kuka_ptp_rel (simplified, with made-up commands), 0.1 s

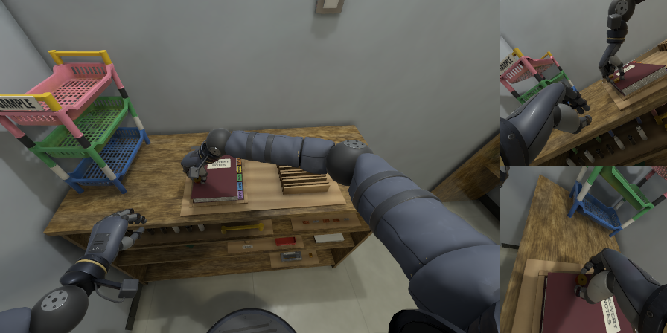R joints 72 8 -89 71 68 -46 8, 579 111 62, 0 0 -100, 53 85 1, 15, tips 14 27 125, 16 69 126, 7 45 69, -10 42 62, -22 41 56. L joints -7 78 -45 140 -41 -52 107, 406 248 102, 55 -14 -82, -83 4 -56, 8, tips 15 -35 124, 21 -58 126, 4 -58 125, -12 -59 122, -28 -61 109. Torso joints 702. Base. Head -8 48. Camera 128 -10 612, 66 -9 -75, -13 -99 0

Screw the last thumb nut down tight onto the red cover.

R: GRIP(8.4)
R: SET_thumb({thumb_x -4.7, thumb_y 3.2, thumb_z 0.0})
R: SET_index({index_x 3.6, index_y -2.9, index_z 0.1})
